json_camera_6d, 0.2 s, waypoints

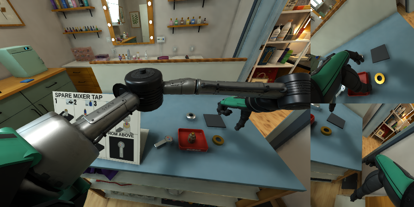R 436 241 249, 5 79 61, 46 -56 69, 96, tips 15 -12 123, 21 106 124, 4 106 125, -13 107 122, -28 104 102. L 304 64 426, 5 79 62, 18 60 -78, 71, tips 15 -4 125, 24 -90 125, 6 -90 125, -10 -40 66, -21 -39 59. Base. Head 27 32. Camera 487, -5 -79 -62
{"right": {"position": [0.436, 0.241, 0.249], "rotation": [-0.888, -0.239, 0.393, 0.457, -0.560, 0.691], "gripper": 0.096, "thumb": [0.015, -0.012, 0.123], "index": [0.021, 0.106, 0.124], "middle": [0.004, 0.106, 0.125], "ring": [-0.013, 0.107, 0.122], "little": [-0.028, 0.104, 0.102]}, "left": {"position": [0.304, 0.064, 0.426], "rotation": [0.983, -0.148, 0.107, 0.175, 0.600, -0.781], "gripper": 0.071, "thumb": [0.015, -0.004, 0.125], "index": [0.024, -0.090, 0.125], "middle": [0.006, -0.090, 0.125], "ring": [-0.010, -0.040, 0.066], "little": [-0.021, -0.039, 0.059]}, "base": [0.000, 0.000, 0.000], "head": [0.471, 0.559]}

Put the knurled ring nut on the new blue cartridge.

{"right": {"position": [0.433, 0.239, 0.248], "rotation": [-0.890, -0.233, 0.392, 0.452, -0.567, 0.689], "gripper": 0.096, "thumb": [0.015, -0.012, 0.123], "index": [0.021, 0.106, 0.124], "middle": [0.004, 0.106, 0.125], "ring": [-0.013, 0.107, 0.122], "little": [-0.028, 0.104, 0.102]}, "left": {"position": [0.306, 0.100, 0.454], "rotation": [0.978, -0.166, 0.125, 0.201, 0.596, -0.777], "gripper": 0.071, "thumb": [0.015, -0.003, 0.125], "index": [0.024, -0.090, 0.125], "middle": [0.006, -0.090, 0.125], "ring": [-0.010, -0.040, 0.066], "little": [-0.021, -0.040, 0.059]}, "base": [0.000, 0.000, 0.000], "head": [0.471, 0.559]}
